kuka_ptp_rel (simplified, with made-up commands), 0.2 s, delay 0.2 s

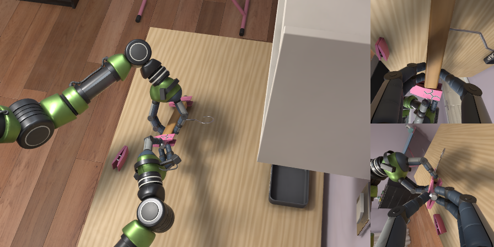R joints -4 0 109 84 -57 77, 608 -26 166, 70 54 -47, 7 -71 -70, 9, tips 0 -13 145, 12 13 146, -12 13 147. L joints -4 41 61 55 -83 151, 675 23 129, -33 -48 -81, 68 -72 15, 22, tips 0 20 145, 12 -18 146, -12 -19 145. Torso joints 557. Base. Camera 206 -619 1308, 36 44 -82, 76 -65 -1

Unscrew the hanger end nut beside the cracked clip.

R: PTP_REL {A1 -0.72, A2 2.98, A3 0.53, A4 -9.76, A5 -12.14, A6 -12.99}
R: GRIP(0.0)
R: SET_thumb({thumb_x 0.0, thumb_y -1.6, thumb_z 0.1})
L: GRIP(7.3)
